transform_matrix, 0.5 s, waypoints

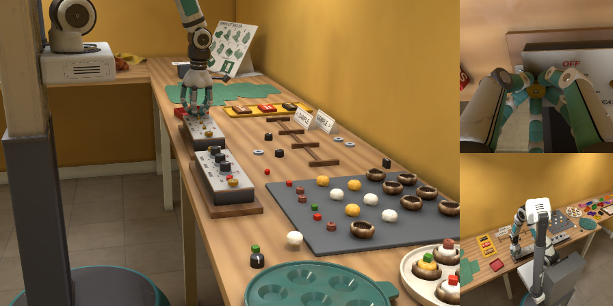R 442 99 77, -6 4 -100, -87 -49 3, 22, tips 0 -19 147, 18 -7 147, 11 15 147, -12 16 147, -18 -6 147. Base. Camera 86 -1639 528, 25 91 -32, 96 -27 -1
matrix: 0.490 -0.869 -0.061 0.442 -0.869 -0.493 0.040 0.099 -0.065 0.033 -0.997 0.077; gripper: 0.022; thumb: 0.000 -0.019 0.147; index: 0.018 -0.007 0.147; middle: 0.011 0.015 0.147; ring: -0.012 0.016 0.147; little: -0.018 -0.006 0.147
base: 0.000 0.000 0.000

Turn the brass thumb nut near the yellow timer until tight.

matrix: 0.466 -0.883 -0.063 0.441 -0.882 -0.469 0.042 0.098 -0.066 0.036 -0.997 0.076; gripper: 0.035; thumb: 0.000 -0.026 0.146; index: 0.024 -0.008 0.147; middle: 0.015 0.021 0.146; ring: -0.016 0.022 0.146; little: -0.024 -0.009 0.147
